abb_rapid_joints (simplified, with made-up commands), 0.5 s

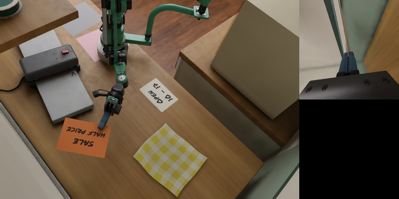R joints -13 33 151 -79 29 -15, 469 17 181, 96 -28 -9, -11 -6 -99, 0. Camera 814 81 947, -52 10 -85, -4 99 14
MoveAbsJ [-12.5,32.7,150.9,-79.0,29.1,-14.7], v10, fine, tool0;
g_MoveTo 0.0;

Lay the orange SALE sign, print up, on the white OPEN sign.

MoveAbsJ [-12.7,31.1,150.3,-86.8,9.4,-16.0], v150, fine, tool0;
